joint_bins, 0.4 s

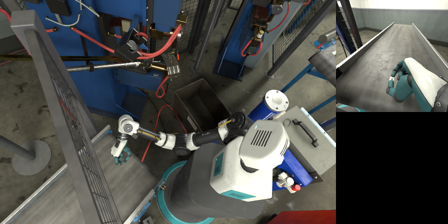R joints 36 -12 79 45 -104 -24, 496 33 940, -44 37 -82, 54 84 9, 3, tips 18 33 106, 18 58 108, 6 44 67, -10 42 60, -21 40 54. Torso joints 386. Camera 317 256 2114, 2 -44 -90, -97 -24 9

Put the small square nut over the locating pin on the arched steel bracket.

96 153 181 136 147 168 0 128 128 128 128 128 128 128 128 128 128 128 128 128 128 128 128
